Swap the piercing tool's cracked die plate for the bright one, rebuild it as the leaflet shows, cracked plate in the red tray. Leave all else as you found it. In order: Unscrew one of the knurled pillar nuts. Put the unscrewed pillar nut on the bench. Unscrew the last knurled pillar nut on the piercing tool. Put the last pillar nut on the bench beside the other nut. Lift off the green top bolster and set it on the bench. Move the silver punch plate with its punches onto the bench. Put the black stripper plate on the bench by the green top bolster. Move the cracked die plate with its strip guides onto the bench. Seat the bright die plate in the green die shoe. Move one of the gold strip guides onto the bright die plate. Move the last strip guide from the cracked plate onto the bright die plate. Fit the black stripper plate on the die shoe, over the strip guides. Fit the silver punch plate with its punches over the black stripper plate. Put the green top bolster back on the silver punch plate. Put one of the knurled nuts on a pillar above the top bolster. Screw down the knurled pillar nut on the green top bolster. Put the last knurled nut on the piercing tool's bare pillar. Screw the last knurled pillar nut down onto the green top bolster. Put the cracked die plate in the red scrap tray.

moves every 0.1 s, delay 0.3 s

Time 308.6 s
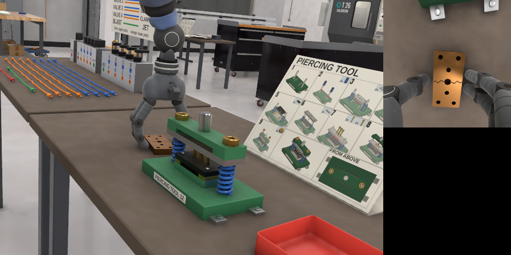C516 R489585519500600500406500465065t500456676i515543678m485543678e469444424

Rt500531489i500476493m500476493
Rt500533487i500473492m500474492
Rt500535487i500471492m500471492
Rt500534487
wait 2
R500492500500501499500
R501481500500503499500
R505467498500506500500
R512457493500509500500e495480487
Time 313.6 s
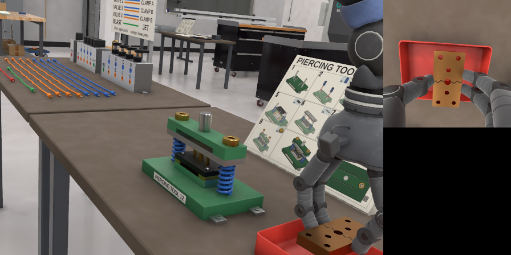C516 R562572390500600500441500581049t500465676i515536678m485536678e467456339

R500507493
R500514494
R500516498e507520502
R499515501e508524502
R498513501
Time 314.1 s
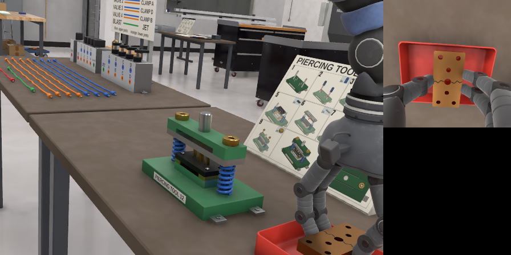C516 R562575388500600500441500581049t500465676i515536678m485536678e467457339

R497511500
R498506500
R498502501
hold
hold
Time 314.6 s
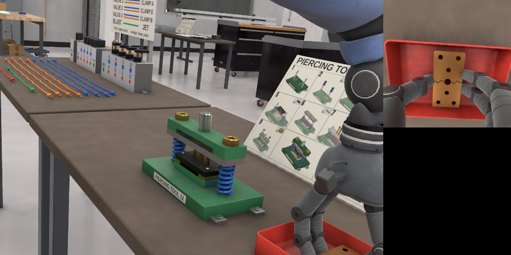C516 R562584388500600500441500581049t500465676i515536678m485536678e469465337

hold
R499496500
hold
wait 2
R498495500
hold
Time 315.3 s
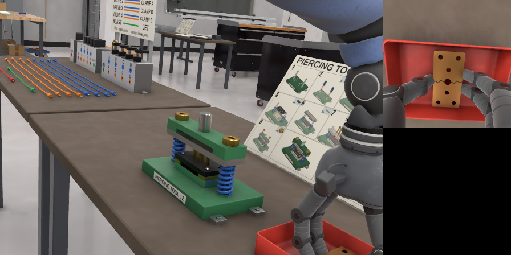C516 R563584388500600501441500581049t500465676i515536678m485536678e469466338

hold
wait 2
R498498501t500518495i500485496m500485496
Rt500499500i500499500m500499500
Rt500499500i500501500m500501500
Rt500498500i500503500m500503500
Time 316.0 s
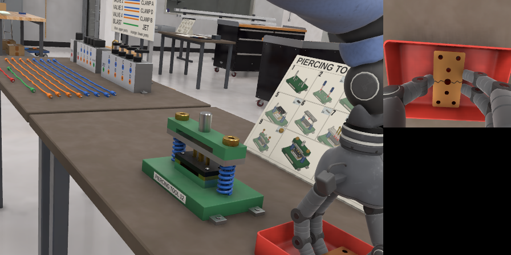C516 R563584388500600500441500581049t500465676i515536678m485536678e469465337

R499498500t500498500i500504500m500504500
Rt500493500i500508500m500508500
Rt500492500i500506500m500506500
Rt500494500
hold
hold
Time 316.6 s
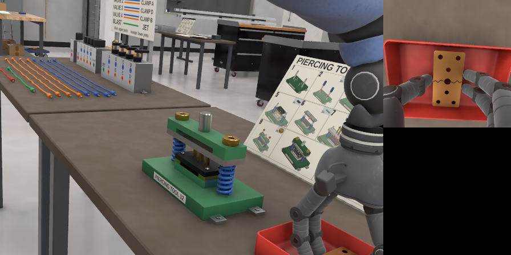C516 R563584388500600500441500581062t500458676i515543678m485542678e469465337

R498492501t500499500i500501500m500501500
R497480502
R493465505t500497500i500502500m500502500
R489452508t500498500m500502500
R484445511t500497500i500503500m500503500e494474503
R480445514e494475503
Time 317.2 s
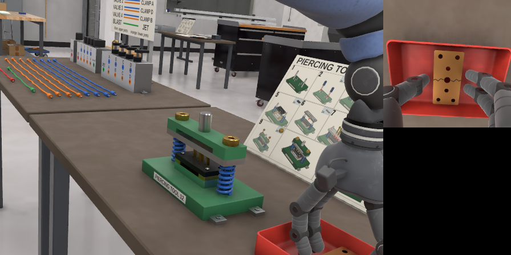C516 R562581388500600501441500581069t500454676i515545678m485545678e468464337

R477447517t500497500i500503500m500503500e494477503
R475450518e494477504
R476455518t500498500i500502500m500503500e493475506
R480463515i500502500m500502500e494477508
R486475510e496482509
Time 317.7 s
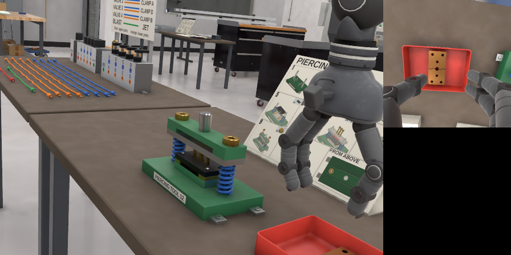C516 R555556394501600501441500581075t500450676i515548678m485548678e463451334

R493488505
hold
hold
hold
hold
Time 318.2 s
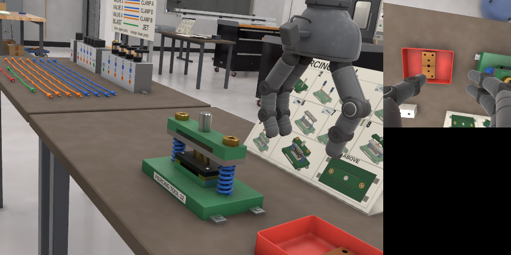C516 R547540401501600500441500581079t500449676i515550678m485550678e459440335

hold
R497496500
R497496500
hold
hold
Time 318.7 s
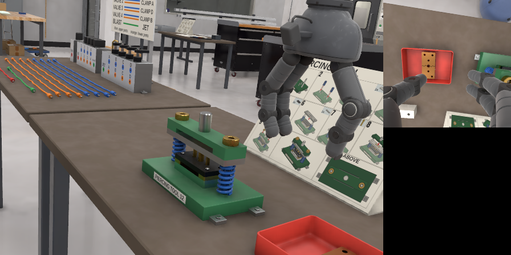C516 R547540401500600501441500581079t500449676i515550678m485550678e459440335

hold
hold
hold
hold
hold
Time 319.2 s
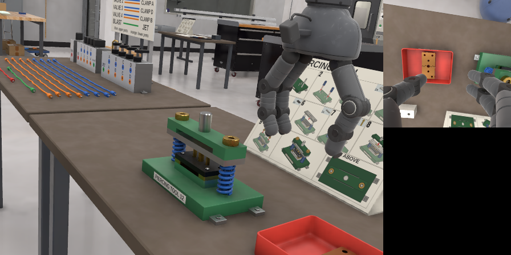C516 R547540401500600501441500581079t500449676i515550678m485550678e458440335

hold
hold
hold
hold
hold
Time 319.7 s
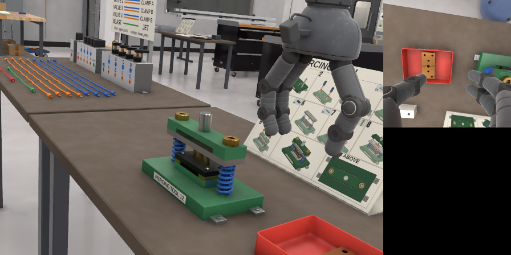C516 R547540401500600500441500581079t500449676i515550678m485550678e458440335

done
